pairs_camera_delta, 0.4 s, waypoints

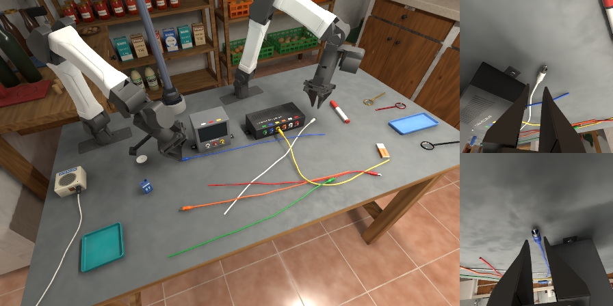R -175 11 783, 57 46 69, -25 -69 67, 21. L 328 -182 875, -16 84 51, 76 44 -48, 21. Camera 599, -6 -68 -73

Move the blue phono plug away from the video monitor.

R: position x=+9 y=+6 z=+9 rotation rx=-0.4 ry=+0.1 rz=-0.1 | L: position x=+0 y=+0 z=+0
